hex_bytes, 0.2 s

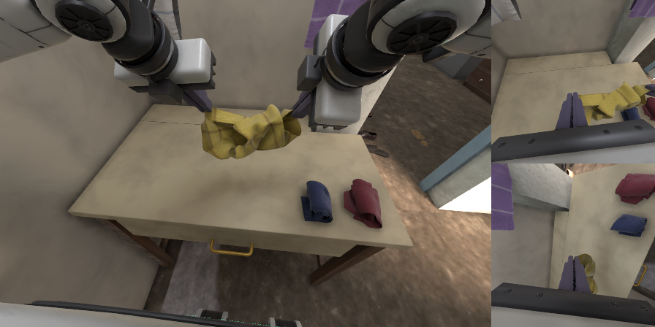R 111 216 335, -4 77 63, -8 63 -77, 2. L -89 218 361, 16 78 60, 99 -11 -12, 2. Base. Head 6 49. Camera 1286, 0 75 66, 100 0 0

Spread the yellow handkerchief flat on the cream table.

7B673676584C7467FEF5C76883190574282B7CBFE4800800800800800
